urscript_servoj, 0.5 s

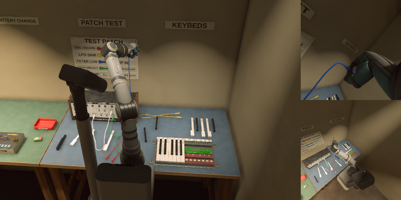R joints -19 3 5 60 -60 77 65, 505 21 571, 49 -27 -83, 56 -63 53, 0, tips 15 31 90, 16 47 91, 6 38 52. Torso joints 571. Base. Camera -848 -149 1244, 81 6 -58, 7 -100 0
servoj([-0.3357, 0.0603, 0.0939, 1.0545, -1.0477, 1.3477, 1.1380])
rq_move(255)
set_thumb([0.015, 0.031, 0.090])
set_index([0.016, 0.047, 0.091])
set_middle([0.006, 0.038, 0.052])
set_torso([0.571])
set_base([0.000, 0.000, 0.0000])

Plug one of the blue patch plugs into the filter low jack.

set_thumb([0.016, 0.043, 0.083])
set_index([0.019, 0.033, 0.082])
set_middle([0.005, 0.038, 0.052])
set_base([0.000, 0.000, 0.0001])
